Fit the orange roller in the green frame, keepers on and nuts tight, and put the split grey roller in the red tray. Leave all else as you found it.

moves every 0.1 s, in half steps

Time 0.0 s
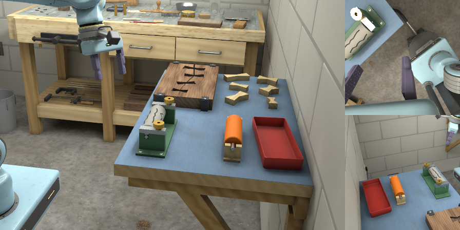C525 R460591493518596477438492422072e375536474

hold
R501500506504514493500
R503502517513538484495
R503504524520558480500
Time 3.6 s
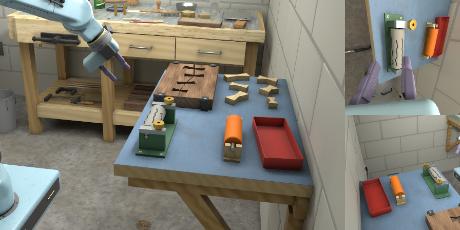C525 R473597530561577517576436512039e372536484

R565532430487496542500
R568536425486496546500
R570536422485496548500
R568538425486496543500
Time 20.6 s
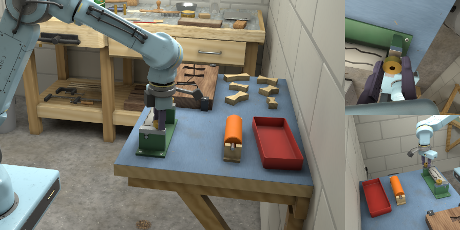C525 R497624493500600500531500405030e420545500

hold
R500500500
hold
hold
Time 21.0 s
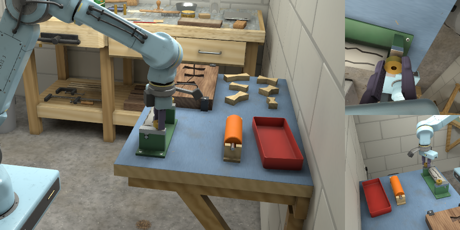C525 R497624493500600500531500405027e420545500

R505500503500454500500
R508500505500410500500
R509500508501396498500
R508500510501394498500
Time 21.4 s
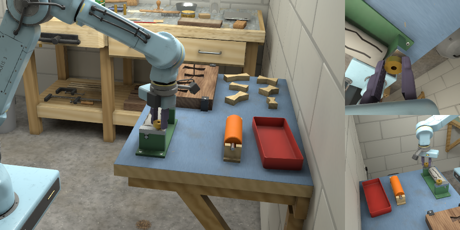C525 R498624494499600500575500434027e421546497

R505500511501394498500
R502500511501394498500
R501498510501394498500
R500498512502392497500
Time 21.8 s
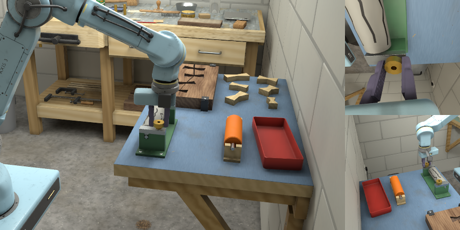C525 R499624497499600500600501508027e422546495

R498498511502394497500
R496498509501394498500
R495498508501394498500
R494498506502392497500
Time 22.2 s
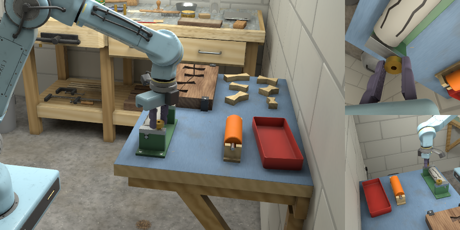C525 R497624499499600499564501577027e421545492

R492498504502392497500
R492498502502394497500
R493498500502396497500
R492498497501396498500
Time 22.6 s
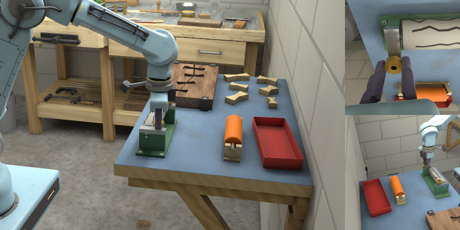C525 R495624500499600499498501600027e419544488

R493498496503398499500
R494498494504398498500
R496498495504398498500
R497498493503398499500
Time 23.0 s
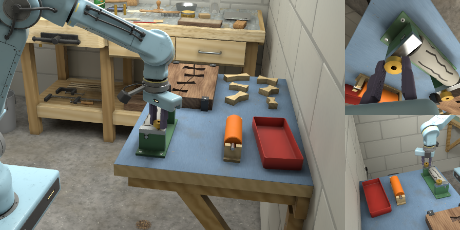C525 R493624499500600499428500570027e418544485

R498498492503400499500
R501498491503396499500
R503498492503398499500
R503498492503398499500
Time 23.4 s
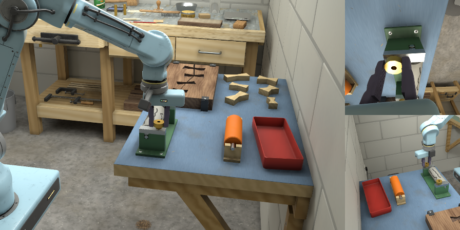C525 R492624496500600499400499491027e418543481

R505498492503398499500
R507498493503398499500
R508498496503400499500
R509498497503408499500
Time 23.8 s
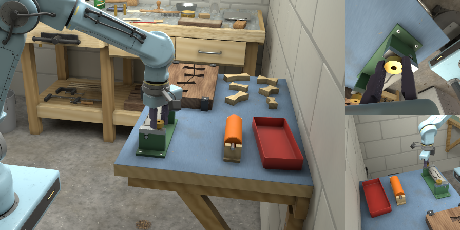C525 R494624494500600499434499425027e419544477

R506498499503444499500
hold
hold
R499498502503500499511
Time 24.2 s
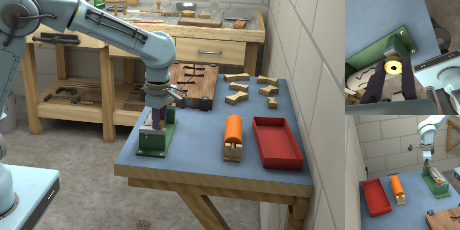C525 R494624493500600499455499411027e420545476

hold
hold
R501500503
hold
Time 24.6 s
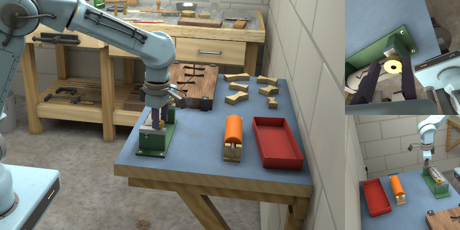C525 R494623493500600500455500411038e419545476

R497500501500510500500
R494500498500526500500
R491500499500550500500
R491500503500578500500
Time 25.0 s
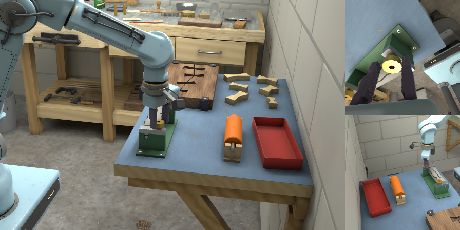C525 R493623493500600500432500427038e418544477

R491500511502594501500
R491500513502598501500
R493500514499598502500
R497500515499596502500
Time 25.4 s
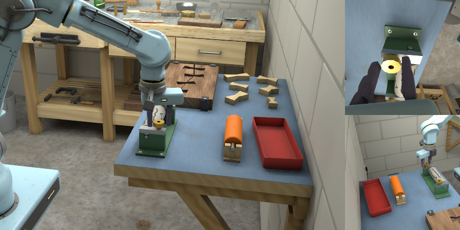C525 R491623496500600500400500492038e416543481

R502500516499598502500
R505500515499600502500
R506500513500598500500
R508500513500600500500
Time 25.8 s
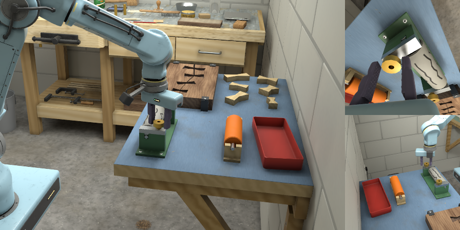C525 R492623499500600500422500563038e417543484

R511500512499598502500
R513502509499598502500
R516502505500600500500
R515500503500602500500
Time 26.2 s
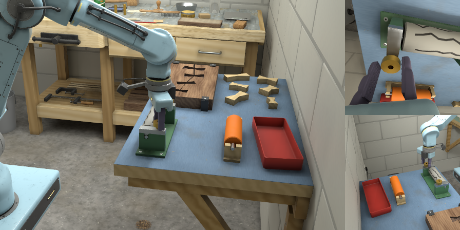C525 R495623501500600500486500599038e419544488

R516500501499604502500
R516500498499606502500
R516500494501608503500
R514500490502606501500
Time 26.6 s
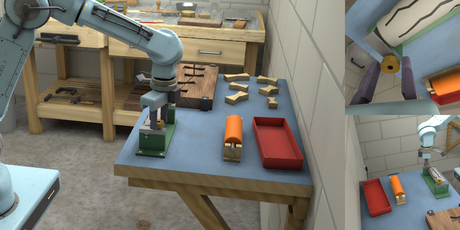C525 R499623500500600500563500578038e422545491

R513500487500610500500
R509500487499606502500
R505500484499608502500
R502502482500610500500
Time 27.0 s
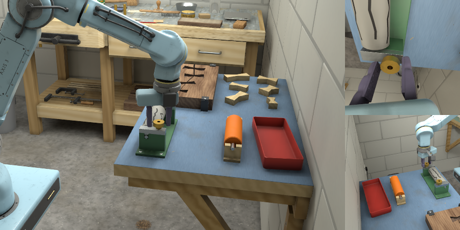C525 R500623497500600500600500508038e423546494

R498500484500608500500
R497500483499610502500
R493500486499610502500
R490502486502608501500
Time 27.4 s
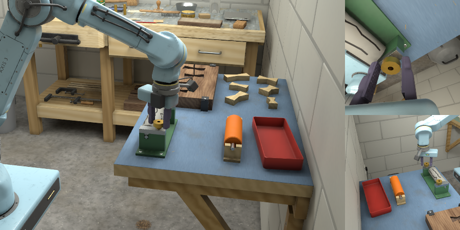C525 R499623494500600500573500432038e422546497

R486500488500608500500
R487500494500588500494
R492500504500546500500
R497500505500512500463
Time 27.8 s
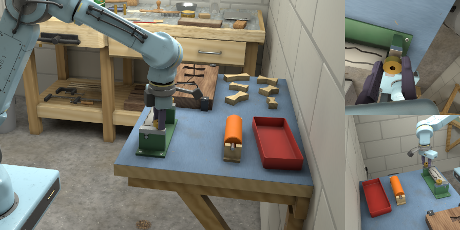C525 R497623493500600500531500405032e420545500

hold
hold
hold
hold
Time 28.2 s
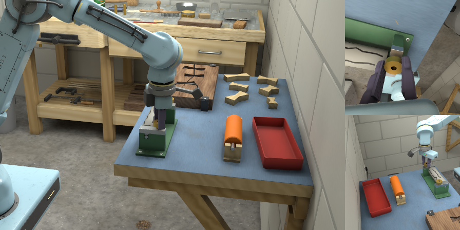C525 R497623493500600500531500405027e420545500

hold
R503500502500456500500
R508500505500410500500
R509498508501396498500
